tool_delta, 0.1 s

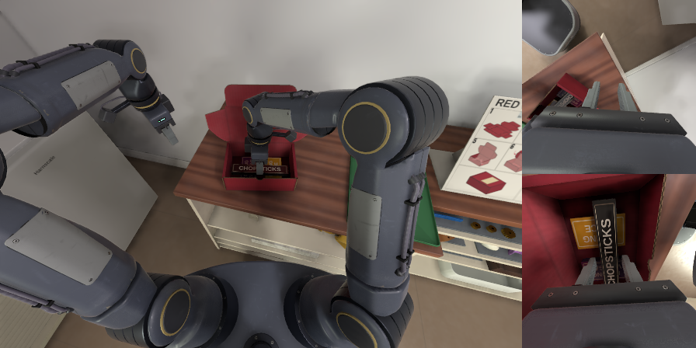R -3 548 421, -1 100 1, -2 1 -100, 47. L -261 424 429, 4 99 10, -66 -5 75, 33. Base. Head 0 55. Camera 1408, 0 82 57, 100 0 0

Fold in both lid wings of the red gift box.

R514500452500500500486 L483503499505492512500 B500500500
